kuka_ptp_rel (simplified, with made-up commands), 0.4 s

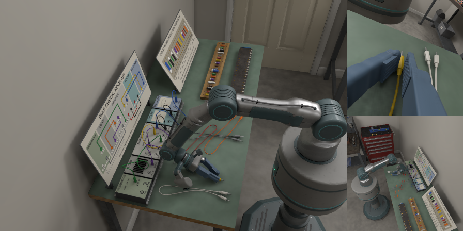R joints -15 73 77 17 95 0, 407 176 19, -91 7 -40, 1 99 14, 10. Torso joints 267. Base. Camera 252 995 1328, 26 -63 -73, -94 -33 -5

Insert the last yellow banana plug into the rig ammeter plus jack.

PTP_REL {A1 0.60, A2 -4.63, A3 3.94, A4 0.27, A5 -1.36, A6 -1.31}
GRIP(0.0)
